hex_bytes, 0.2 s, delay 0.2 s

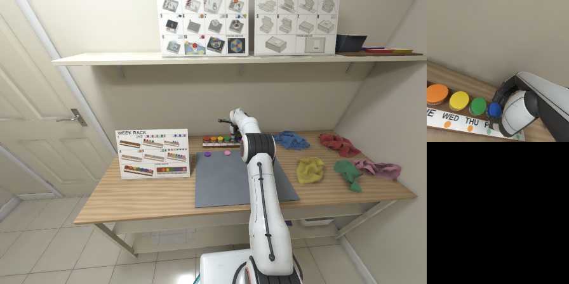R 159 672 892, 0 100 1, 24 -1 97, 37, tips 21 36 177, 33 94 178, 9 94 178, -14 60 80, -31 60 72. Base. Camera 736, 0 63 78, 100 0 0

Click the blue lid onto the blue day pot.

8057FD7FD8027FD7EBB917FF7BE802801829802800829803800800800800800800800800800
